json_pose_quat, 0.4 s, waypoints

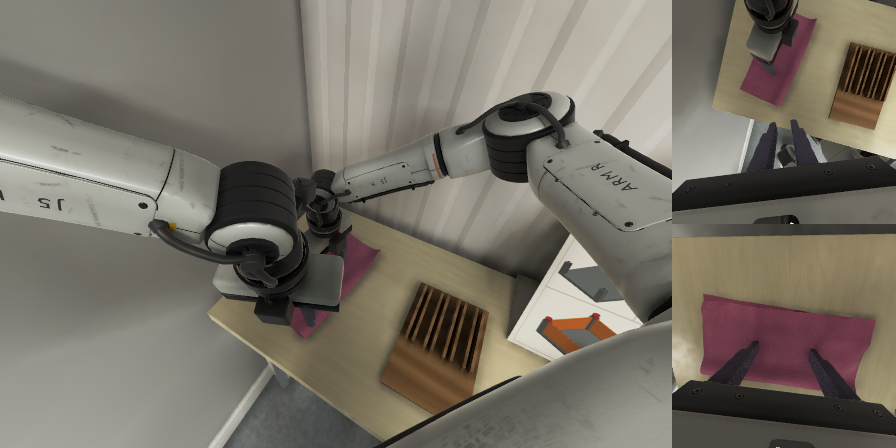R 505 -150 16, 0 0 -100, 47 -89 0, 93. L 340 -49 188, 15 -8 -99, -49 -87 0, 26. Base. Head -22 46. Camera 145 -30 583, 64 -26 -72, -37 -93 0
{"right": {"position": [0.505, -0.150, 0.016], "rotation": [0.001, -0.971, -0.240, -0.001], "gripper": 0.093}, "left": {"position": [0.340, -0.049, 0.188], "rotation": [0.021, 0.964, -0.252, 0.081], "gripper": 0.026}, "base": [0.000, 0.000, 0.000], "head": [-0.383, 0.802]}

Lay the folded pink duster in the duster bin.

{"right": {"position": [0.505, -0.150, 0.011], "rotation": [0.002, -0.971, -0.240, 0.000]}, "head": [-0.386, 0.802]}
